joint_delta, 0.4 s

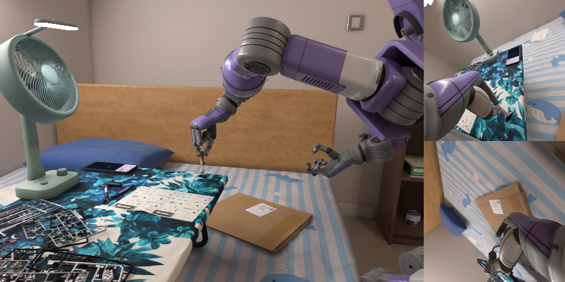R joints 117 34 -123 131 -23 -60 -88, 483 52 246, 63 73 25, 29 7 -95, 23, tips 17 21 107, 17 73 108, 6 43 74, -10 40 66. L joints -13 124 39 102 69 -87 120, 556 424 299, 0 6 -100, -21 -98 -6, 0, tips 17 -36 124, 16 -54 126, 6 -45 63, -10 -43 56. Torso joints 188. Camera -267 903 563, 82 -51 -24, -53 -85 1

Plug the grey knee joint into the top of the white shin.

Rt500500500i500500500m500500500r500500500 L499500500500500501500503t500504500i499497500m500500500r500500499
